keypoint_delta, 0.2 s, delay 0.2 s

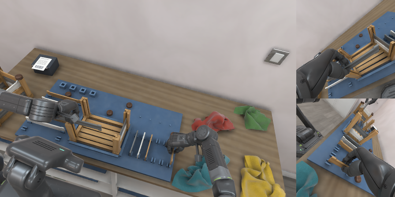R 229 919 430, 1 100 0, -97 1 25, 1, tips 14 38 124, 24 54 126, 6 55 125, -10 43 56, -22 42 51. L -239 775 489, 2 100 -1, -26 0 -97, 2, tips 16 -36 124, 24 -53 125, 7 -52 125, -10 -43 56, -22 -42 51. Base. Camera 1003, 9 77 63, 99 -11 0

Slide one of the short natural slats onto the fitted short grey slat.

R500500499496501502505500500t502512496i498493497m500495498r500500500l501499501 L561511489502500504500500496t500490497i499506498m499507497r500500500l501501501 B500500500
